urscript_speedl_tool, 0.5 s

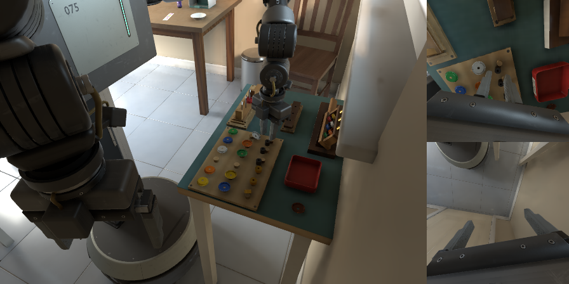R -149 315 177, 0 100 0, 100 0 -1, 110. L 141 538 638, 0 100 0, 59 0 -81, 27. Camera 588, -3 66 75, 100 5 0

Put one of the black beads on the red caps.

speedl(in_tool([0.000, 0.000, 0.000, 0.00, 0.00, 0.00]), a=5) # right
rq_move(0) # right
speedl(in_tool([0.000, 0.000, 0.020, 0.00, 0.00, 0.00]), a=5) # left
rq_move(191) # left
